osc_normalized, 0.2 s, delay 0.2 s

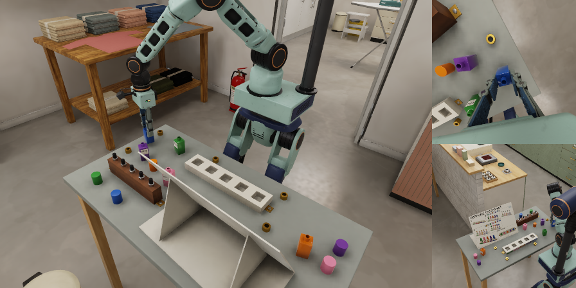R 422 -298 71, 0 0 -100, -28 -96 0, 32. Base. Camera 994 540 701, -63 -52 -58, -65 76 2

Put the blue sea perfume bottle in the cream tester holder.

[0.045, 0.228, 0.064, 0.000, -0.007, 0.057, 0.68, 0.000, 0.000, 0.000]
